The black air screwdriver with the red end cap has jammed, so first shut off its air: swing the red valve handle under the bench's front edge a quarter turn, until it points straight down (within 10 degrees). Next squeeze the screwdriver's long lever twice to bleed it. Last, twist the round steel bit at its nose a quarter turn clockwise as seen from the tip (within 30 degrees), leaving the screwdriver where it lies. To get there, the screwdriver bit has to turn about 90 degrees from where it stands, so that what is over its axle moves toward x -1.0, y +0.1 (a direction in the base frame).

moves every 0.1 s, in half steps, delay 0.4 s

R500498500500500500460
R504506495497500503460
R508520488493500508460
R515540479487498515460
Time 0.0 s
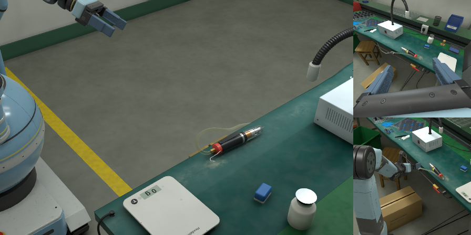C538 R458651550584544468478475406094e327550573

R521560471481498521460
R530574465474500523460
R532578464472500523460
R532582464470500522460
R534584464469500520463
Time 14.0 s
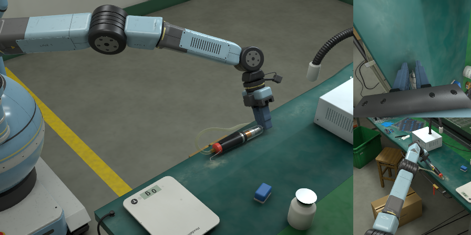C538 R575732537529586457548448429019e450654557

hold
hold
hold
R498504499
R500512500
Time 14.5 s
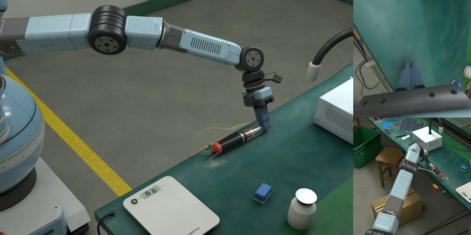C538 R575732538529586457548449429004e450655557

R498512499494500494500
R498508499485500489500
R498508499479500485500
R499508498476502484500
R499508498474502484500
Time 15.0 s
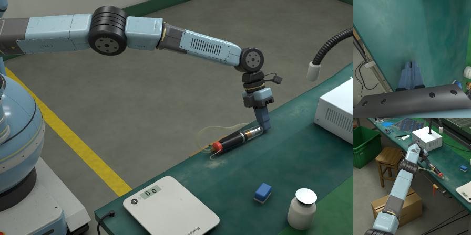C538 R575733537530585456548447430004e450655557

R498508499472500481500e501492552
R498508499472500481500e502498555
R498508499476500482500e503510551
R499508498479500485500
R499508498485500489500
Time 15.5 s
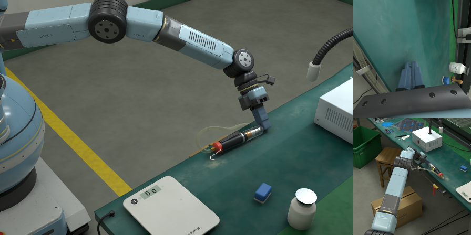C538 R575732537540570441539429442004e449648564

R498500499492500493500
R498494499498500499514
R498492499
hold
hold
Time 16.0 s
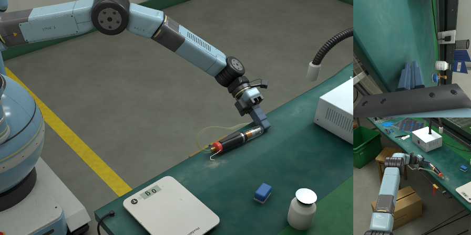C538 R575732537550547427527412461004e450649577

hold
hold
hold
hold
R499500502509500505500
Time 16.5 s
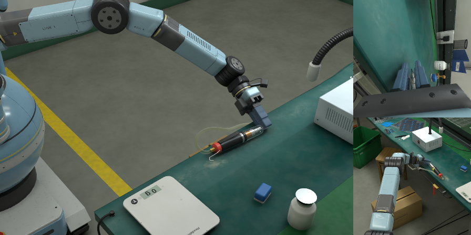C538 R575731536550547427527412462017e450648577

R498500501515500511500
R497502503523500515500
R497502503526500518500
R497500503528500519500
R497500503528500519500
R498498501528500519500
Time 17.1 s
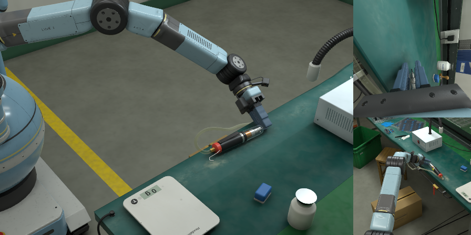C538 R575731537547554431531416455017e449647574

R499496502526500516500
R499496502523500515500
R499498502517500512500
hold
hold
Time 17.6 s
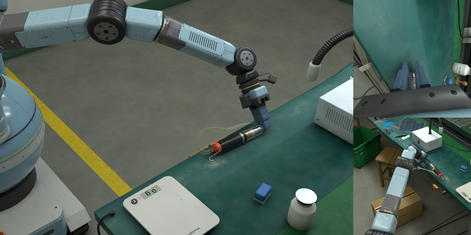C538 R575732537536577447543436436018e449648562

hold
R498496499500500500482
hold
hold
hold
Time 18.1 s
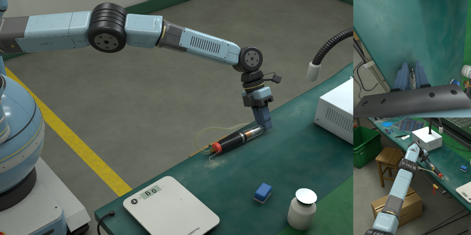C538 R575732537530584455547446430018e450653557

R499496502
hold
hold
hold
R499504502
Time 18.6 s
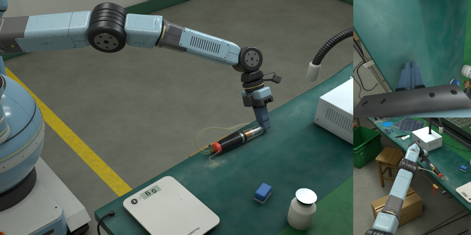C538 R575732537530584455547446430004e450653557

R499512502
R500512500493500496500
R500508500486500490500
R500508500481500486500
R501508498477500485500
R501508498474500484500
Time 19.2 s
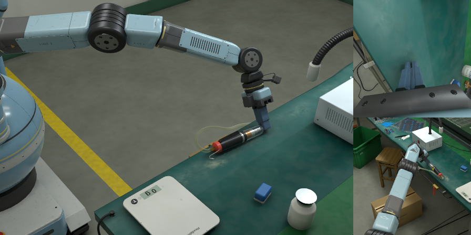C538 R575732537530584455547446431004e450653557

R500508500474500482500e501494552
R500508500476500482500
R500508500476500484500
R501510498479500485500
R500508500486500490500
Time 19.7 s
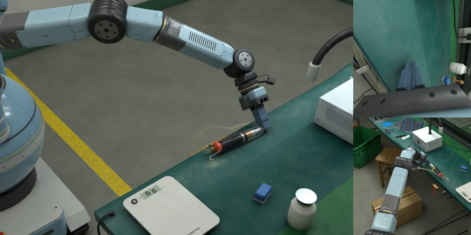C538 R575732537540569440539427443004e449648565

R500500500494500494500
R500492500501500498514
hold
R500492500500498500500
hold
